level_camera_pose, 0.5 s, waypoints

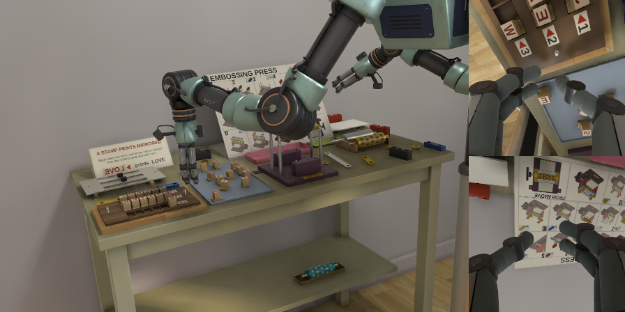R 339 274 1573, -57 58 59, -73 -1 -69, 29, tips 0 -24 146, 12 22 147, -12 22 147. L -138 404 1142, 2 100 -5, 1 5 100, 17, tips 0 18 145, 12 -15 146, -12 -17 147. Base. Camera 479, -2 30 95, 100 7 0
R585569643443558559427499431029t500500500i500500500m500500500 L466601535502600495501505600017t500500500i500500500m500500500 B500500500

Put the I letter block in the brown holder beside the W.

L486605553500600500492500600018i500498501
